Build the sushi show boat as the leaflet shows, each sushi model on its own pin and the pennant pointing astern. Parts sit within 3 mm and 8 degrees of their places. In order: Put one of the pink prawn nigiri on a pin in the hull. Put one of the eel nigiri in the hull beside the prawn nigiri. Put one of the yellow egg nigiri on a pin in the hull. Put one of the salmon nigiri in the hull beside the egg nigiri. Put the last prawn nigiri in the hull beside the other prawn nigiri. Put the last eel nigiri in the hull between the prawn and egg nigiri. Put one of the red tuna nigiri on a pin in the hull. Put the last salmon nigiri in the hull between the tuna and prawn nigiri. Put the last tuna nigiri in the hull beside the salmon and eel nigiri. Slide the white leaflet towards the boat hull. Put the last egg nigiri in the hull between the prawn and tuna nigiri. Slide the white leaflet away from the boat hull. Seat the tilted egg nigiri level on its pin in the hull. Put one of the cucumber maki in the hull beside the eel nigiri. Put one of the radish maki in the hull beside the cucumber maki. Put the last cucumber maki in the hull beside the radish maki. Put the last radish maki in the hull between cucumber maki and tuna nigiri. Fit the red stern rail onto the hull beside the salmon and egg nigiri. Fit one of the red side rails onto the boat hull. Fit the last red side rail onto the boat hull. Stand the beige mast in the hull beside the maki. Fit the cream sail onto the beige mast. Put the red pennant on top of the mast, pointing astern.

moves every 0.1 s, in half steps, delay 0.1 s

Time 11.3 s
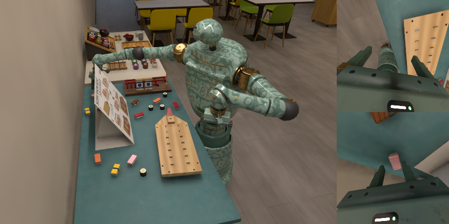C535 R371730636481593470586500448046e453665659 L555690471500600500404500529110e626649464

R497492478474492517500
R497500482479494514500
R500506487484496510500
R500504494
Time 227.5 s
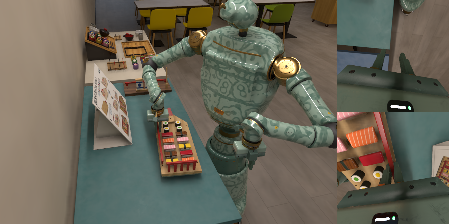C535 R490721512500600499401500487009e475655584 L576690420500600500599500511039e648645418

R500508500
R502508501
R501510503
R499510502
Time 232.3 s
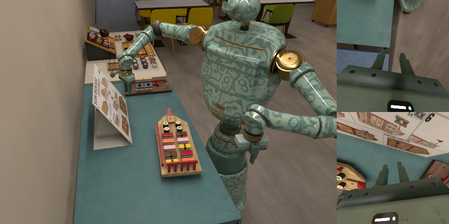C535 R441698577500600500433500575026e485613628 L577681420500600500599500511039e649632417

R500464500e502472501 L502464501e501456503
R500464500e502472501 L500464500e501456503
R502470501e502474501 L500470500e501456503
R502482501e501484498 L500482500e501466503
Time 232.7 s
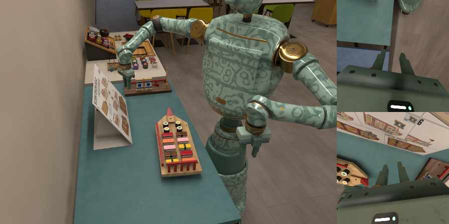C535 R441689577500600500434500575026e486605628 L576671420500600500599500511039e649619418

hold
hold
hold
hold
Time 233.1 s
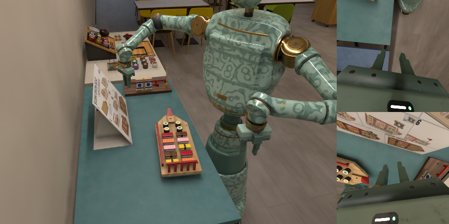C535 R441688577500600500434500575026e486604628 L576670420500600500599500511039e649617418

hold
B498499495
B495497483
B490494468
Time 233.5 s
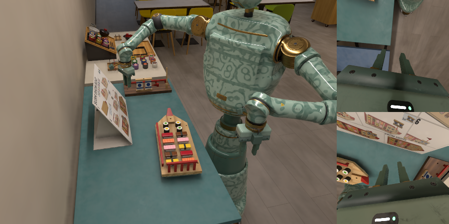C535 R441688579500600500434500575026e486604628 L575670420500600500600500510039e649617418

B486492453
R501500504 B482490441
B479488432
B478487428
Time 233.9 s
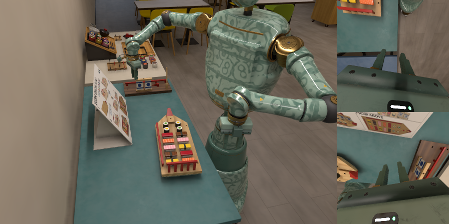C535 R453688613500600500448500586026e506604655 L558670434500600500600500493039e629617419

B477487427
B478488427
B479489433
B483490443
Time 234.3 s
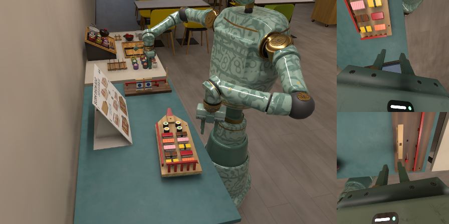C535 R472688648500600500465500594026e528604675 L541670452500600500597500474039e611617423

B486492454
B491494468
B495497484
hold
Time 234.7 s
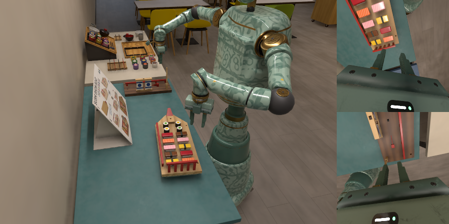C535 R487688668499600500477500597026e550604690 L533670465500600500593500463039e596617428

hold
hold
hold
hold
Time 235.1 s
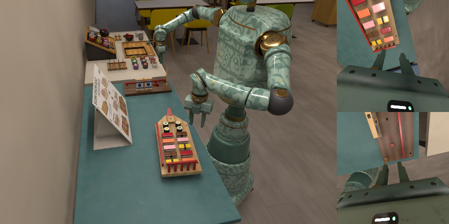C535 R487688667500600500477500597026e551604691 L533670464500600500593500463039e596617429

hold
hold
R490500512
R479506527
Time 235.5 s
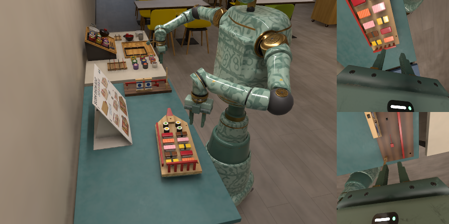C535 R487688668500600500477500597026e551605691 L533670464500600500593500463039e596617429

R471536539
R467570546500502500500
R470596541
R477606533
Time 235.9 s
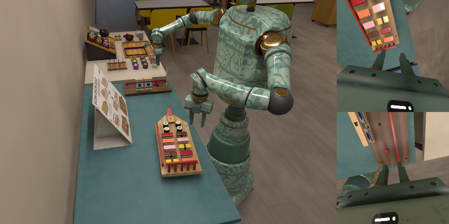C535 R481698676500600499478501597026e548612688 L533670464500600500593500463039e596617429

R486608523502502501500
R493606515
R498586508
R499558504502500501500
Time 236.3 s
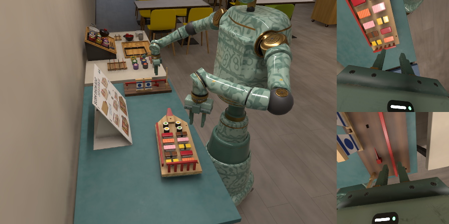C535 R478720680501600499478501598026e542628679 L533670464500600500593500463039e596617428

R499528502
hold
hold
hold
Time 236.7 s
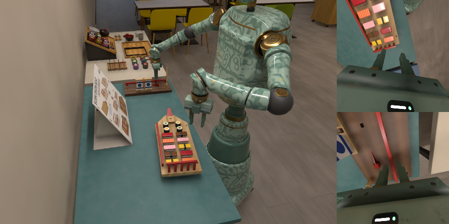C535 R477725680500600500478500598026e540633675 L533670464500600500593500463039e596617429

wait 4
R501500503
hold
R500500500
hold
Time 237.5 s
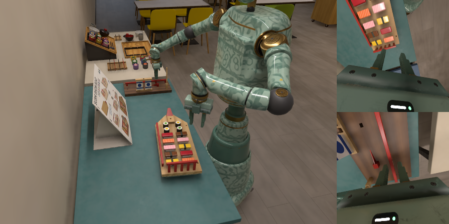C535 R477725680500600500479500598026e540633675 L533670465500600500593500463039e596617429

R501510496
R502532492
R503544490
R502538494
R500522500
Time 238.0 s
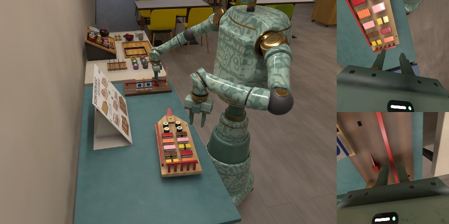C535 R478731679500600500478500598026e539637672 L533670464500600500593500463039e596617429

hold
R500500500
hold
R500500500500498500474
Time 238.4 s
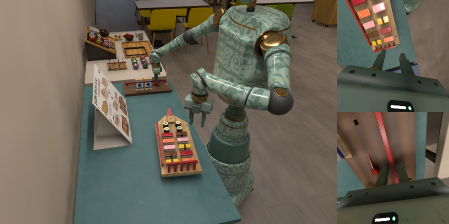C535 R478734679500600500478500598026e538639669 L533670464500600500593500463039e596617429

hold
hold
hold
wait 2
R500486500
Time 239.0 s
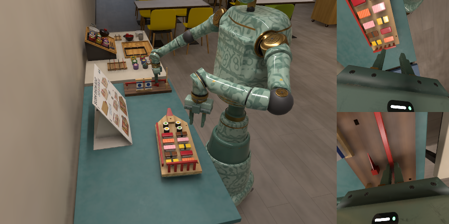C535 R478734679500600500478500597009e538639669 L533670464500600500593500463039e596617429

R500472500
R500454500
R501438498
R502412494500496500500
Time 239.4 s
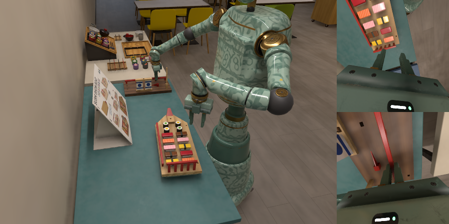C535 R477725679500600501478499597009e540633676 L533670464500600500593500463039e596617429

R504392487498492499500
R508382473498488499500
R513388458498484499500
R517396440498482499500
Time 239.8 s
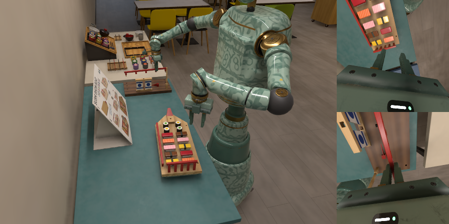C535 R479705675500600501471499596009e544621684 L533670465500600500593500463039e596617429

R523408428498480499500
R528424412499476497500
R531436401499474497500
R534452393499474497500
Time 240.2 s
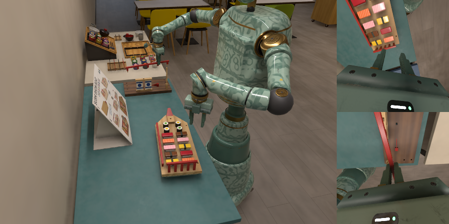C535 R485685657500600500454500589009e547609688 L533670464500600500593500463039e596617429

R536464388498472499500
R537476384498470499500
R537484384499470497500
R537492384499470497500
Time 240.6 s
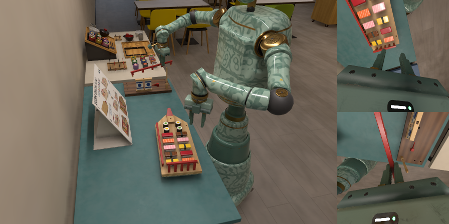C535 R492679636500600500439500579009e545611687 L533670464500600500593500463039e596617429

R537498384498468499500
R537502384498468499500
R536506386500468500500
R537512384500466500500
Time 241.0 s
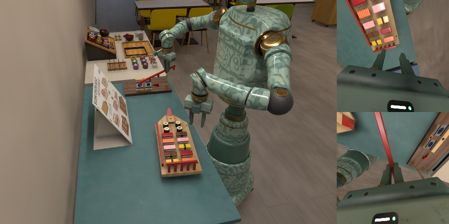C535 R501679609500600500420500560009e533624674 L533670465500600500593500463039e596617429

R536516386498468499500e444536424
R537520384498468499500e440520418
R536524386498468499500e436504411
R536526388498468499500e440498405
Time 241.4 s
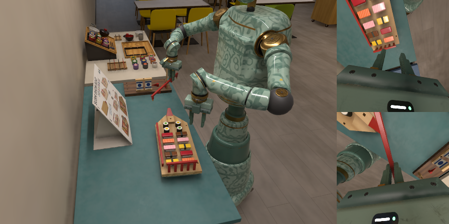C535 R508683587500600501409500542009e523629662 L533670464500600500593500463039e596617429

R535528389498470499500e448498400
R535530389498470499500e459504392
R536534388498470499500e467502387
R537536390498472499500e481508387
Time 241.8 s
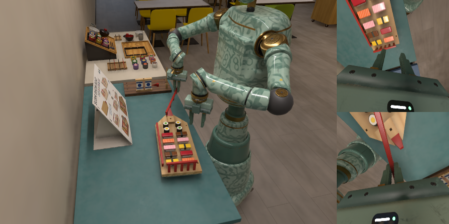C535 R517690561500600501402500518009e510629633 L533670464500600500593500463039e595617428

R534540391498476499500e489506388
R536544394498478499500e504514388
R533548395498478499500e517522392
R535554396496480499500e526520393
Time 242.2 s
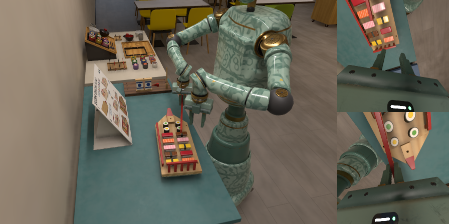C535 R524699539500600501400500500009e511631609 L533670464500600500593500463039e596617429

R534560400496482499500e533520395
R531564409498484499500
R526568424498488499500
R518562451498492499500
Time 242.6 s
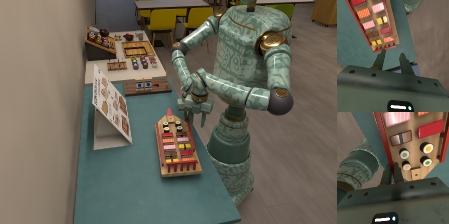C535 R530711521500600502401500489009e517635592 L533670464500600500593500463039e595617428

R509550478
R504528495
hold
R500500500498500499500
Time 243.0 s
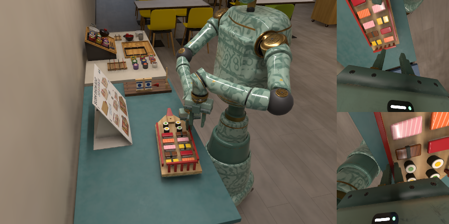C535 R532719516500600501401500487009e524640585 L533670464500600500593500463039e596617429

hold
hold
R503502505
R503504505500498500500
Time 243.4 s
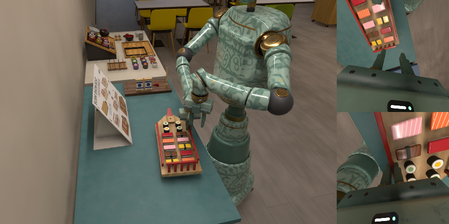C535 R532719516500600500401500487009e524640585 L533670464500600500593500463039e596617428

R503506505
R501508503
R502510501
R502510501
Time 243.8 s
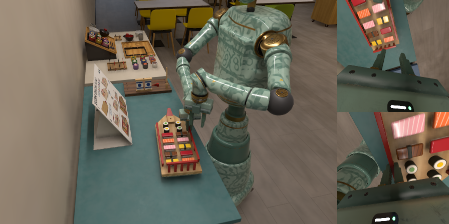C535 R532721517500600500401500486009e524641585 L533670464500600500593500463039e596617428

R500508500
R500510500
R500510500
R502510501
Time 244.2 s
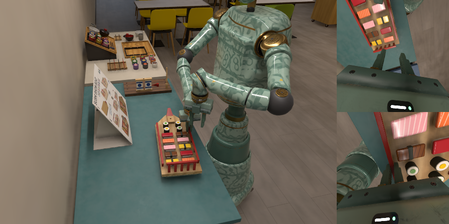C535 R532723517500600500401500486009e525642585 L533670464500600500593500463039e596617428

hold
hold
hold
R500500500500500500511
hold
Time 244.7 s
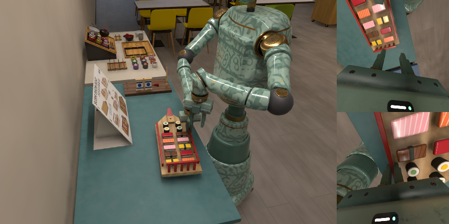C535 R532724517500600500401500486014e526642585 L533670464500600500593500463039e596617428

hold
hold
R500486500
R500464500
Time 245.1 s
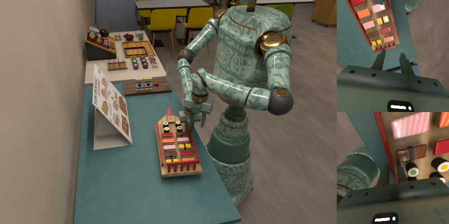C535 R532724517500600500401500486020e526642585 L533670464500600500593500463039e596617428

R498434508
R493408523
R487400546e445450554
R483408572
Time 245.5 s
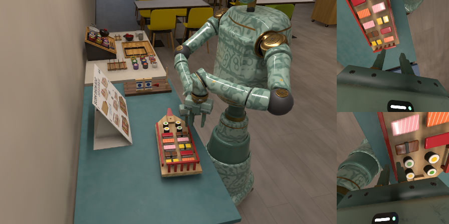C535 R531709520500600500401500486020e516633592 L533670464500600500593500463039e596617428

R479422594500498500503
R475436605
R474448609
R474456616503498499500
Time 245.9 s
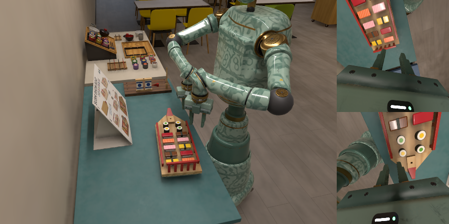C535 R527695537499600499401499485023e508626607 L533670464500600500593500463039e596617428

R473464619503498499503
R475470620503498499500
R474474622503498499500
R473478624
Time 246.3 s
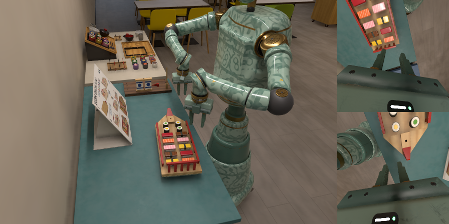C535 R521687561500600500401500483026e506618631 L533670464500600500593500463039e596617428

R473482624500498500500
R474484622500496500500
R474486622
R472490621503498499500
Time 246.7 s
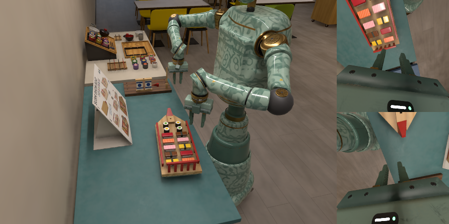C535 R515683586500600499402500482026e514610658 L533670464500600500593500463039e596617428

R473492624503498499500
R473494624
R476498622500498500500
R473500624
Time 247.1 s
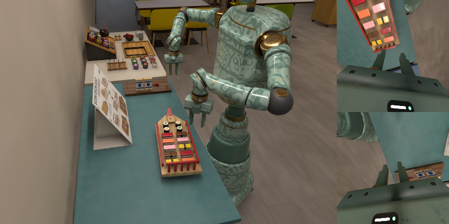C535 R509681612500600500402500480026e530604678 L533670464500600500593500463039e596617428

R473502624
R473506619502498501500
R473512619
R476518616
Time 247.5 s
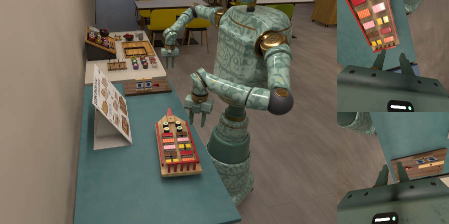C535 R503682637500600500402500479026e548601690 L533670464500600500593500463039e596617428

R481526595
R487532561
R495528530
R499514510
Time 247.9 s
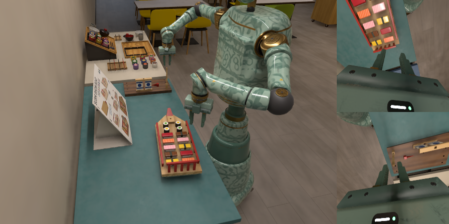C535 R498688657500600500402500479026e554600692 L533670465500600500593500463039e596617428

hold
hold
R498522499500498500500
R498544499
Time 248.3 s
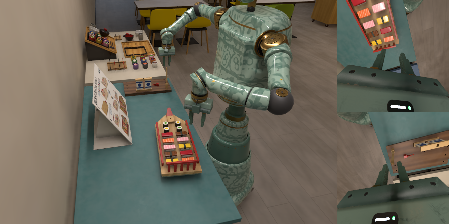C535 R498689658500600500402500478026e554600692 L533670464500600500593500463039e596617428

R498560499
R500562500
R500548500
R502528501
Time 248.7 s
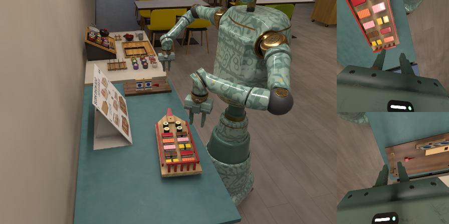C535 R498702658500600500403500478026e547604689 L533670465500600500593500463039e596617429

R500510500
R500502500
hold
R502500501500500500474
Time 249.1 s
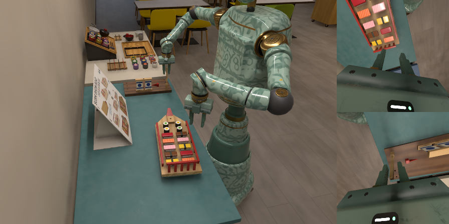C535 R498705658500600500403500478026e547604689 L533670464500600500593500463039e596617429

hold
hold
hold
hold
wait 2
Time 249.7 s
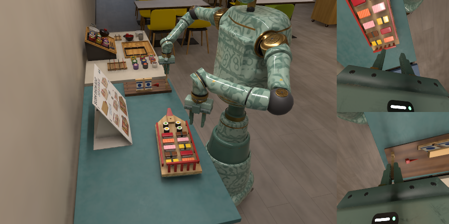C535 R498705658500600500403500478007e547604689 L533670464500600500593500463039e596617428

hold
R500486500
R500474500
R501468498
R501464496500502500500
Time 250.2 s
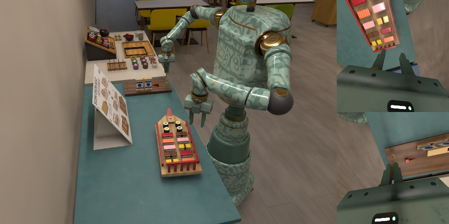C535 R498701658500600500403500478007e548604689 L533670464500600500593500463039e596617429

R500448479500508500500
R503436457500514500500
R504434428500524500500
R507442406501532498500
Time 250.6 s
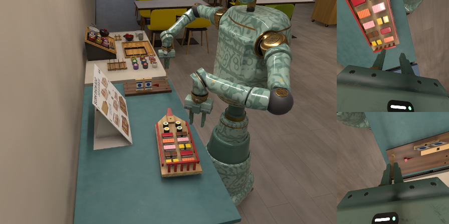C535 R498690652499600500401499485007e551601691 L533670465500600500593500463039e596617429

R507450393501540498500
R506458389500546500500e442500471
R505466386499550502500
R505470384500554500500
